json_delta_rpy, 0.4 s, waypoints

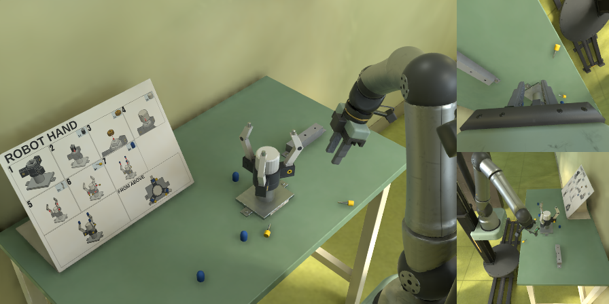R 406 -200 119, 19 25 -95, -82 57 -1, 34. Base. Camera -166 775 1073, 53 -54 -65, -72 -70 0

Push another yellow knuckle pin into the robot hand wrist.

{"arm": {"position": {"x": -80.5, "y": 7.0, "z": -50.6}, "rotation": {"roll": 1.5, "pitch": -0.1, "yaw": -13.6}}, "base": {"forward": -0.1, "left": 0.6, "turn_left": 0.0}}
